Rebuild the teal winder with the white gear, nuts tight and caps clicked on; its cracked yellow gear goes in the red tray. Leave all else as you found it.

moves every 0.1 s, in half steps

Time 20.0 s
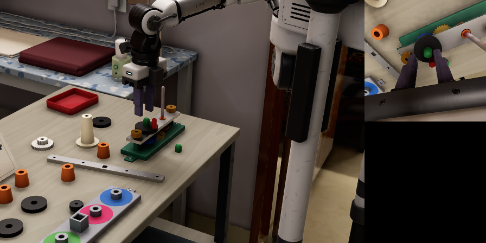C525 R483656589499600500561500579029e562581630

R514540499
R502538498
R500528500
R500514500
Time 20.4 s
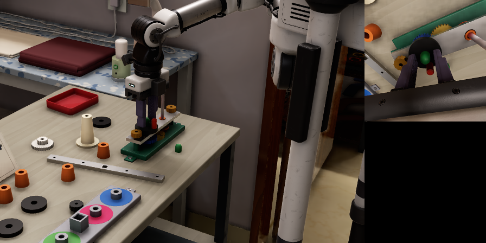C525 R484664589500600500561500579029e562585630

hold
hold
R500500500500500500471
hold
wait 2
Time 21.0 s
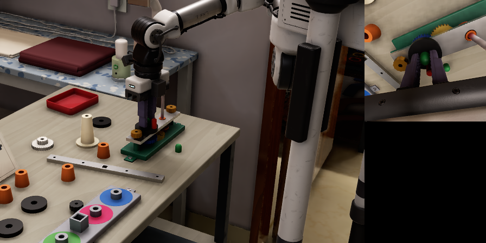C525 R483664589500600500561500579016e562585630

hold
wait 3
R500492500
R500484500
R500472500
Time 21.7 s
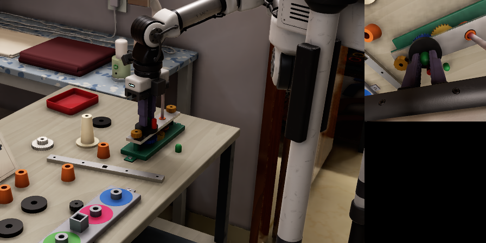C525 R483662589500600500561500579015e562584630

R500464500
R500462500
R494458500
R482466501e488492497
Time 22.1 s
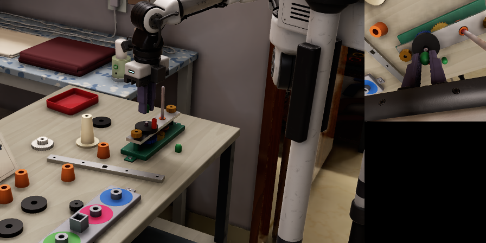C525 R483654589500600500562500579015e563580629

R464484501e466502499
R440510503e442514501
R424532502
R420556502
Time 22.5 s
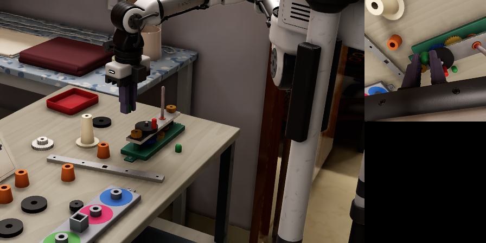C525 R470657590500600500561500579015e552583629

R426574502
R444582502
R466582501
R484566499
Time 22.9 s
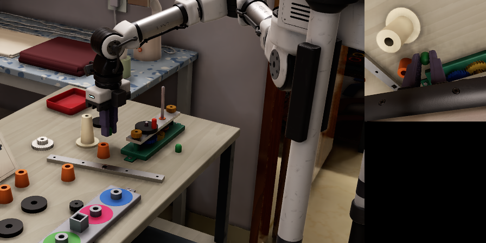C525 R460672590501600500561500579015e539592628

R494548498
R500530500
R500520500
R500510500
